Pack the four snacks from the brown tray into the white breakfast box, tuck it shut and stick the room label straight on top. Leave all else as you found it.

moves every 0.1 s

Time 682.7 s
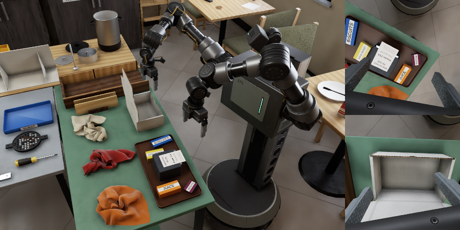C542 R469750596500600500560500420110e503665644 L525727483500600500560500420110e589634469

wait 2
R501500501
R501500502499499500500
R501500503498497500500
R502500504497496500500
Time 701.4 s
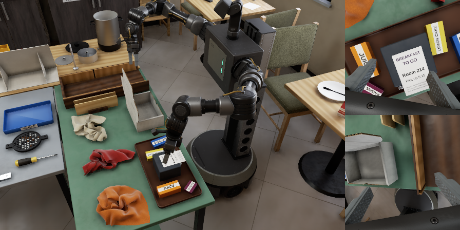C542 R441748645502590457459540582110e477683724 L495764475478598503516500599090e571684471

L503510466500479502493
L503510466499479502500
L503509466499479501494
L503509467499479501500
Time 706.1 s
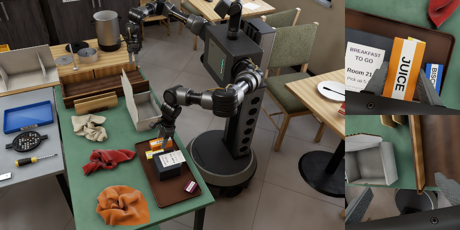C542 R441748645502590457459539582110e477683724 L486771503476597490463500593047e554686478

L487500561e462491527
L486499562
L486499561
L484499560
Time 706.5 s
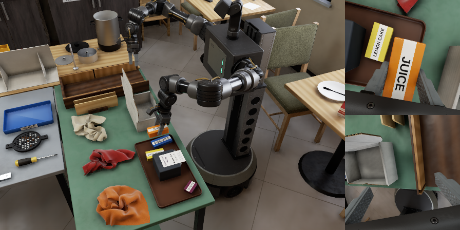C542 R441748645502590457459539582110e477683724 L481771526476597490463500593047e539683490

L483499558
L480499559e462496545
L479499558e465495547
L477499558
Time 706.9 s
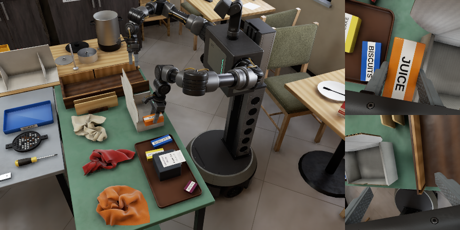C542 R441748645502590457459539582110e477683724 L474771547476597491463500593047e525682506

L476499558
L476499557e473493558
L476499556e477493559
L476499556e481496558
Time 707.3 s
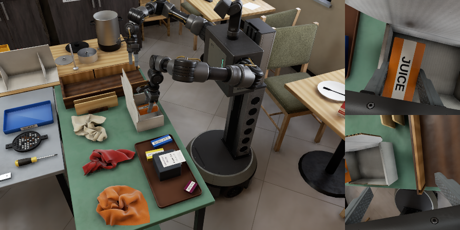C542 R441748645502590457459539582110e477683724 L465771569477597490463500593047e515680527

L476499557e483503557
L476499557
L477499555
L481499546
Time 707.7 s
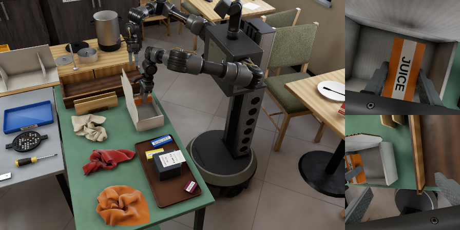C542 R441748645502590457459540582110e477683724 L456771590477597491463500593047e509682550

L486499535
L492499519
hold
hold
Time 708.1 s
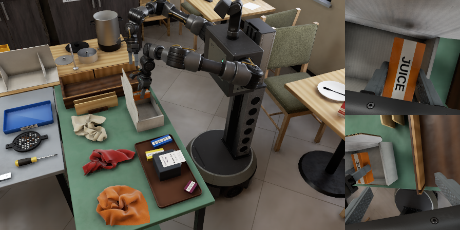C542 R441748645502590457459540582110e477683724 L453771598476597491463500593047e508684560

hold
hold
L501511500
L501525499
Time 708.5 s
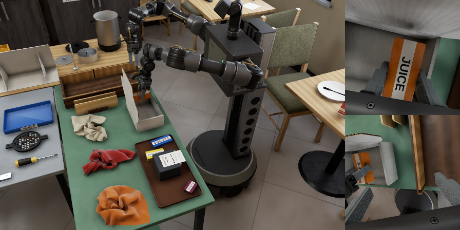C542 R441748645502590457459540582110e477683724 L454773597476597491463500593047e508685560

L501543499
L501552499
L501548500
L501536500
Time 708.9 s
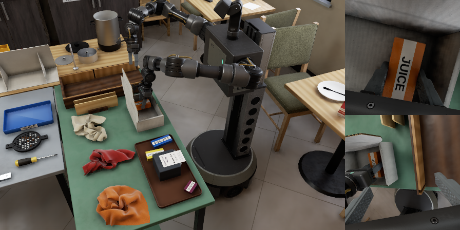C542 R440748645502590457459540582110e477683724 L454791597476597491463500593047e505697561

L500520500
L501512500500499500515
L500505500
L501502500500500500500
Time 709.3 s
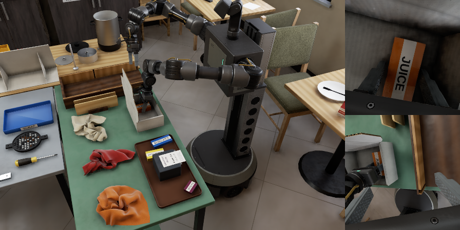C542 R441748645502590457459540582110e477683724 L454796597476597490462500593062e505701561

hold
hold
hold
L500488500
L500475500
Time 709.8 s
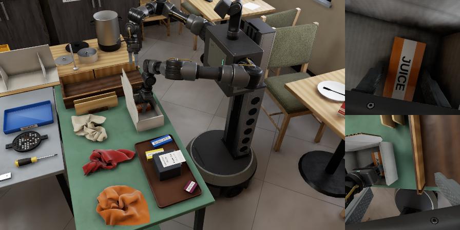C542 R441748645502590457459540582110e477683724 L454795597476597491463500593062e505701561

L500458499e504468498
L502449497500498500500
L506449487500491500500
L511458476500484500500
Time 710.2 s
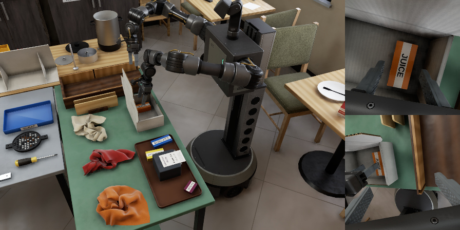C542 R441748645502590457459540582110e477683724 L455778596476597490460500591062e507688559

L515475464500480500500e508474476
L519488456500479500500e508479470
L521496451500478499500e509482468
L522499451500478499500e510485466
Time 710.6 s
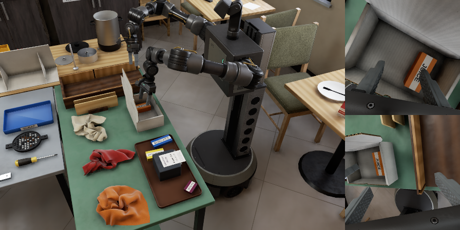C542 R441748645502590457459540582110e477683724 L461771580479596484437500577062e510680548

L522500451500479499500e510490466
L522500451500479500500e511492463
L522500451500479500500e512489468
L523500450500479500500e514489468
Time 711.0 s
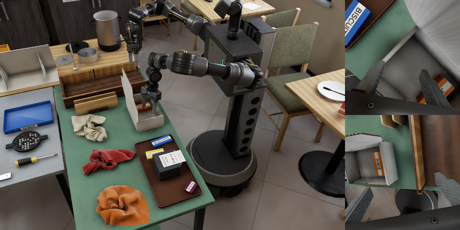C542 R441748645502590457459540582110e477683724 L469771562485597479418499557062e514676534

L523500452500479499500e514493468
L523500452500479499500e515498465
L520500451500479499500e515500466
L518500451500479500508e516501466
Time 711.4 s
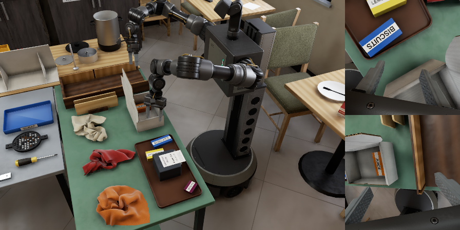C542 R441748645502590457459540582110e477683724 L477771543491597476405500532062e520674521

L515500451500479500500e515502469
L511500451500478500524
L506500451500479500500
L502500451500479500524
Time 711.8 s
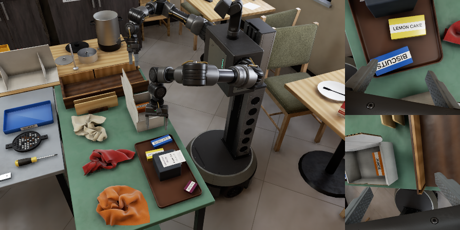C542 R441748645502590457459540582110e477683724 L481771525498597475400499505086e525675510

L499500450499479499500
L497500452500479499510
L497500461500483500500
L497499470500487501500
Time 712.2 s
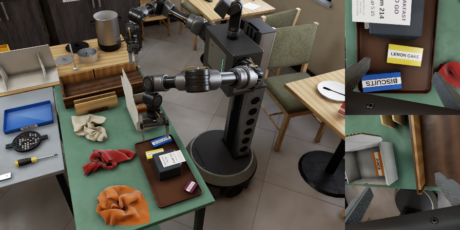C542 R441748645502590457459540582110e477683724 L480771507506597475402501478110e528678504

L498499483499493500500
L499499493499497500500
hold
hold
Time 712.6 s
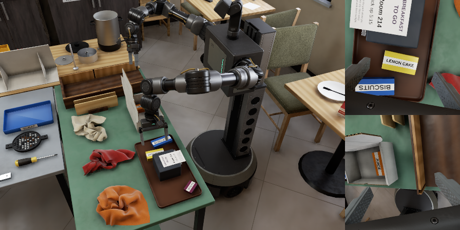C542 R441748645502590457459540582110e477683724 L480771503507597475404500472110e528679503

hold
L500512500
L500525501e495513500
L500543501e491525500
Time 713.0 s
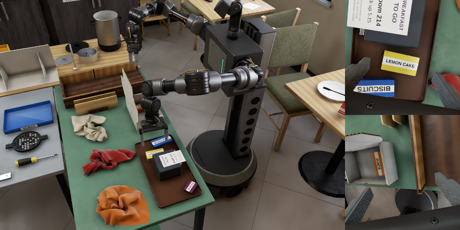C542 R441748645502590457459540582110e477683724 L480775503507597475404500472110e527682503

L500551500e490531500
L500550500
L500540500
L500527500
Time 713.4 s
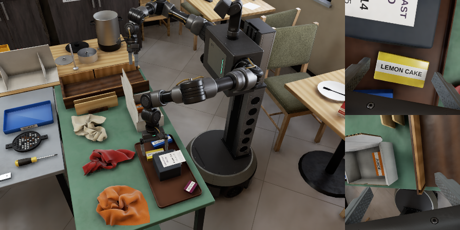C542 R441748645502590457459539582110e477683724 L480793503508597475404500472110e524693504

L501517500
L500508500
hold
hold
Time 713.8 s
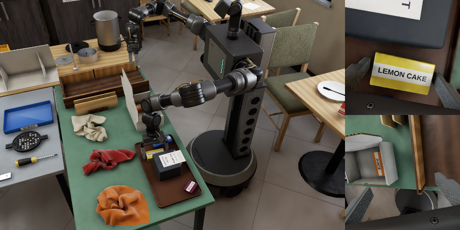C542 R441748645502590457459540582110e477683724 L480797503507597475404500472110e523696504

L500500501500500500477
hold
hold
hold
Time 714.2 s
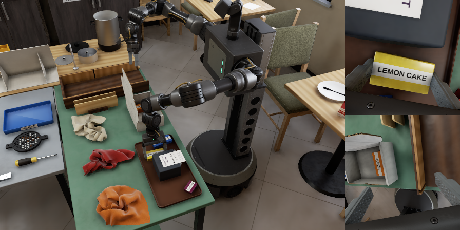C542 R441748645502590457459540582110e477683724 L480797503507597475404500472094e523696504

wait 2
L501488500
L501475500500500500504
L500456500
L501446501500501500500e509463501
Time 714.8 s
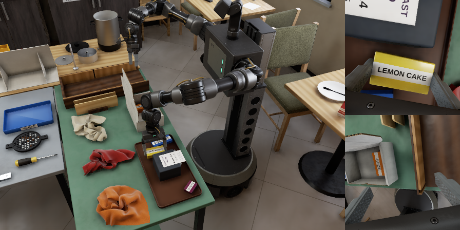C542 R441748645502590457459540582110e477683724 L480789503507597475404500472094e524691503

L501446510500507500500e510461503
L502456521500514500500e508465506
L503472531500519499500
L503485536500521499500
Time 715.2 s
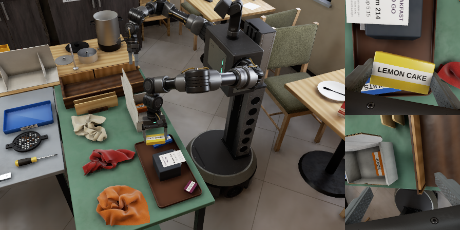C542 R441748645502590457459540582110e477683724 L480772510503597474401500487094e528678505

L503494539500522499500
L503498540500522500500
L501500540500521500500
L499500539501521500500
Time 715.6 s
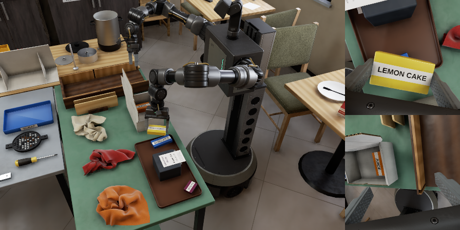C542 R441748645502590457459540582110e477683724 L482771524496596474401500515094e526675509

L496500539501521500500e491494519
L493500538500521500500
L490499538500522500500
L488499537500522500500
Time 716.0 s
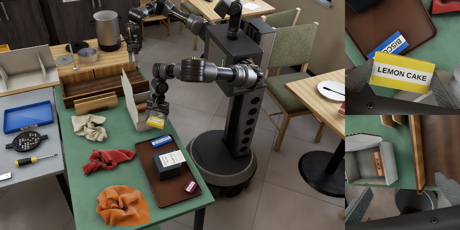C542 R441748645502590457459540582110e477683724 L479771539489597476409500542094e522673517

L487500536500522500500
L487500536500521500500
L487500537501521500500
L487499537501521501500
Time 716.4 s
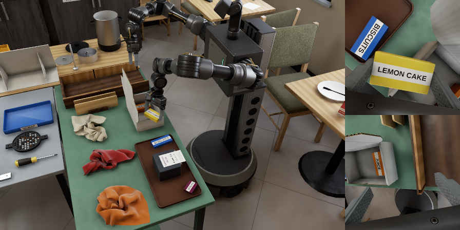C542 R441748645502590457459539582110e477683724 L475771553483597480425501566094e518673525

L486500536500521501500e492498523
L486500537500522501500
L487499537500522500500
L488499535500520500500
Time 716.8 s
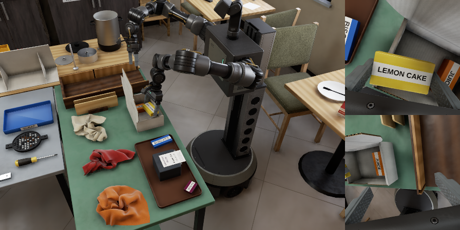C542 R441748645502590457459540582110e477683724 L470771567478597486446500584094e516673533

L489500530500517500500
L492500522500513500500
L496500513
L498499505
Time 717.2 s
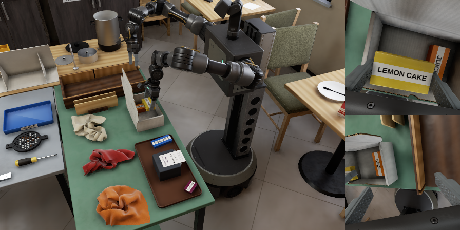C542 R441748645502590457459540582110e477683724 L466771576476597490462500593094e514673539

hold
hold
hold
L501509500500501500500
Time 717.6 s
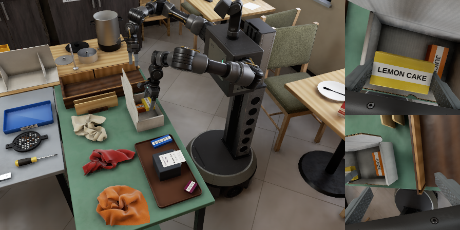C542 R441748645502590457459540582110e477683724 L466771576476597490462500593094e514674539

L500520500
L500535500
L500544500e489529504
L500547500e489532505
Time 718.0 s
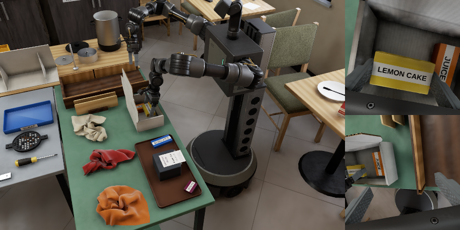C542 R441748645502590457459540582110e477683724 L466784576477597490463500593094e511681540

L500543500e491530504
L501532501e494523503
L501522500
L500512500
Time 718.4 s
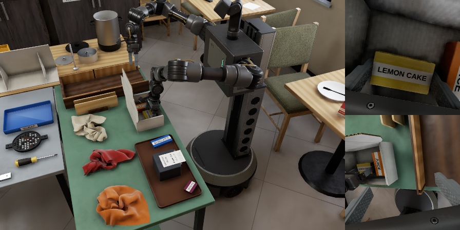C542 R441748645502590457459540582110e477683724 L466796576476597490463500593094e508691541

L500508500500500500511
L500504500
hold
hold
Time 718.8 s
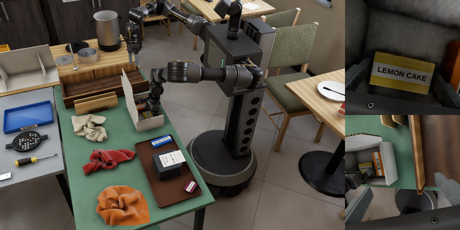C542 R441748645502590457459540582110e477683724 L466797577476597490463500593105e508692542

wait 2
L500488500
L500474500
L500456500
L502446498
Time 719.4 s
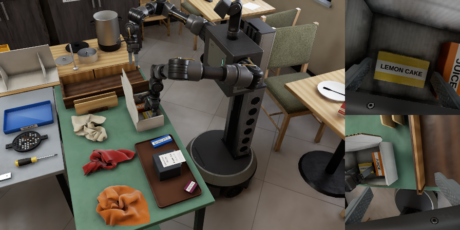C542 R441748645502590457459540582110e477683724 L466789577476597490463500593105e509686541

L506445486501499499500
L511453471501498498500e521462472
L517471455501497497500
L520487445501497497500
